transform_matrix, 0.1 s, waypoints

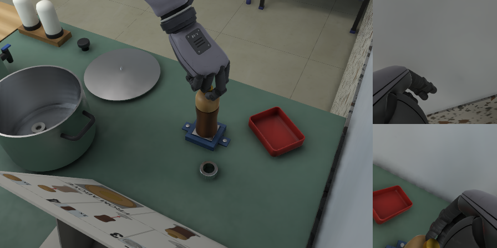R 372 -322 154, -1 0 -100, 81 -58 0, 13, tips 16 31 124, 22 60 126, 5 57 125, -12 43 56, -28 40 51. L 637 -18 204, 0 0 -100, -100 0 0, 96, tips 15 12 123, 26 -105 124, 5 -106 125, -16 -106 122, -40 -102 103. Base. Camera 411 -810 644, -11 62 -78, 99 15 -2
right matrix: 0.582 0.813 -0.005 0.372 0.813 -0.582 0.000 -0.322 -0.003 -0.004 -1.000 0.154; gripper: 0.013; thumb: 0.016 0.031 0.124; index: 0.022 0.060 0.126; middle: 0.005 0.057 0.125; ring: -0.012 0.043 0.056; little: -0.028 0.040 0.051
left matrix: 0.000 -1.000 -0.001 0.637 -1.000 0.000 0.000 -0.018 0.000 0.001 -1.000 0.204; gripper: 0.096; thumb: 0.015 0.012 0.123; index: 0.026 -0.105 0.124; middle: 0.005 -0.106 0.125; ring: -0.016 -0.106 0.122; little: -0.040 -0.102 0.103
base: 0.000 0.000 0.000

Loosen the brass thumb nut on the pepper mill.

right matrix: 0.140 0.990 -0.003 0.371 0.990 -0.140 0.001 -0.322 0.000 -0.003 -1.000 0.154; gripper: 0.000; thumb: 0.017 0.048 0.119; index: 0.021 0.048 0.122; middle: 0.005 0.052 0.122; ring: -0.011 0.041 0.057; little: -0.027 0.039 0.052
left matrix: 0.000 -1.000 0.000 0.637 -1.000 0.000 0.001 -0.018 -0.001 0.000 -1.000 0.204
